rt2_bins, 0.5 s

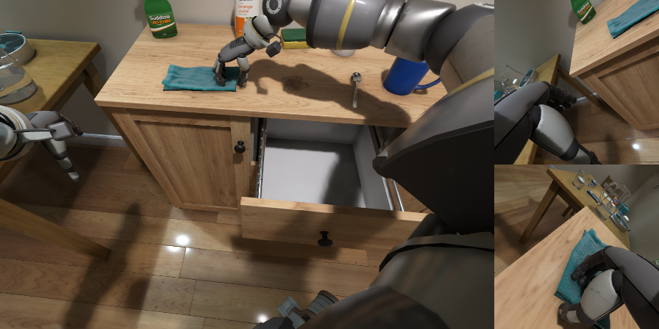R 716 -331 819, 3 3 -100, 68 73 4, 34, tips 13 16 104, 18 63 105, 3 63 105, -11 63 102, -23 65 92. L 677 40 870, 4 -1 -100, -95 30 -4, 81, tips 13 10 103, 18 -89 104, 3 -89 105, -11 -90 102, -24 -88 86. Camera 305 -45 1185, 43 -35 -83, -63 -77 0

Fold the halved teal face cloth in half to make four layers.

0 128 128 128 128 128 128 179 128 132 128 128 123 128 128 123 128 128 123 128 128 124 128 128 128 128 128 128 128 0 128 128 128 128 128 128 128 128 128 128 128 128 128 128 128
